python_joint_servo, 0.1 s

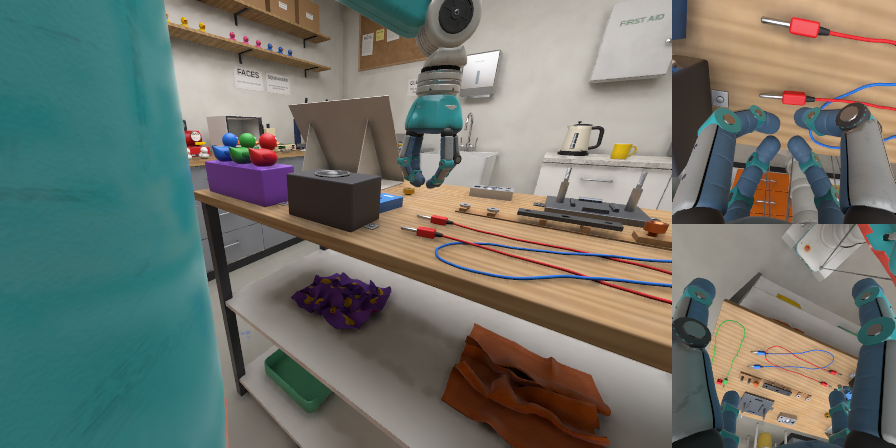R joints 148 50 -98 83 146 -102 -28, 340 -105 422, 0 0 -100, 0 100 0, 126, tips 0 -73 123, 72 0 123, 0 72 123, -72 0 123. L joints 116 72 -123 100 -64 65 18, 471 352 93, 0 0 -100, 96 -30 -1, 21, tips 0 20 120, 14 0 119, 0 -14 119, -14 0 119. Torso joints 418. Base. Head 58 20. Camera 126 79 171, 50 80 -34, 85 -53 0
right.servo_j([2.591, 0.877, -1.708, 1.453, 2.547, -1.781, -0.482])
right.gripper.move(0.126)
right.move_thumb(0.000, -0.073, 0.123)
right.move_index(0.072, 0.000, 0.123)
right.move_middle(0.000, 0.072, 0.123)
right.move_ring(-0.072, 0.000, 0.123)
left.servo_j([2.024, 1.255, -2.145, 1.737, -1.114, 1.140, 0.310])
left.gripper.move(0.021)
left.move_thumb(0.000, 0.020, 0.120)
left.move_index(0.014, 0.000, 0.119)
left.move_middle(0.000, -0.014, 0.119)
left.move_ring(-0.014, 0.000, 0.119)
torso.move(0.418)
base.move(0.000, 0.000, 0.000)
head.move(1.013, 0.351)

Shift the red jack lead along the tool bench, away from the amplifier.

right.servo_j([2.591, 0.880, -1.708, 1.456, 2.547, -1.780, -0.482])
left.servo_j([2.025, 1.254, -2.144, 1.735, -1.113, 1.141, 0.309])
left.gripper.move(0.040)
left.move_thumb(0.000, 0.027, 0.124)
left.move_index(0.027, 0.000, 0.124)
left.move_middle(0.000, -0.027, 0.124)
left.move_ring(-0.027, 0.000, 0.124)
